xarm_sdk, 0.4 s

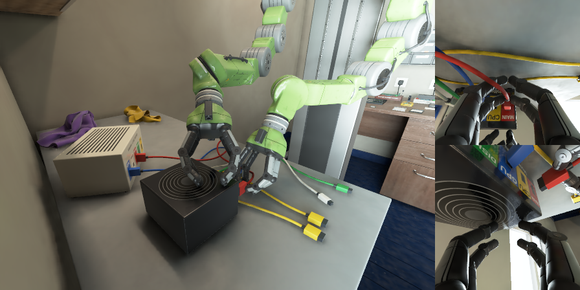R 709 81 116, 48 53 -70, -74 67 0, 33, tips 18 -23 146, 18 26 145, -18 25 146, -18 -25 146. L 591 83 35, 60 2 -80, -2 100 1, 0, tips 19 8 146, 18 -8 147, -18 -11 143, -18 11 143. Base. Camera 913 319 325, -62 -66 -41, -72 69 -2
right.set_servo_cartesian([708.7, 80.7, 115.6, 179.8, 45.7, -132.5])
right.set_gripper_position(220)
right.move_thumb(18.0, -22.5, 145.6)
right.move_index(18.4, 26.1, 145.1)
right.move_middle(-18.4, 24.7, 146.3)
right.move_ring(-18.4, -24.5, 146.2)
left.set_servo_cartesian([591.5, 82.6, 35.2, 179.5, 36.7, -179.3])
left.set_gripper_position(0)
left.move_thumb(18.7, 8.4, 146.4)
left.move_index(18.4, -7.6, 146.6)
left.move_middle(-18.4, -11.2, 143.0)
left.move_ring(-18.4, 11.4, 143.5)
base.move(0.0, 0.0, 0.0)

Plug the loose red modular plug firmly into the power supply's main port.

right.set_servo_cartesian([707.4, 79.7, 100.9, 179.8, 44.9, -132.5])
right.set_gripper_position(227)
right.move_thumb(18.8, -24.9, 146.5)
right.move_index(18.4, 24.9, 146.1)
right.move_middle(-18.4, 24.2, 146.3)
right.move_ring(-18.4, -23.9, 146.7)
left.set_servo_cartesian([599.1, 84.6, 32.6, 179.2, 36.3, -180.9])
left.set_gripper_position(1)
left.move_index(18.4, -7.5, 146.6)
left.move_middle(-18.4, 5.2, 134.5)
left.move_ring(-18.4, -5.0, 135.1)
base.move(0.1, 0.0, 0.0)
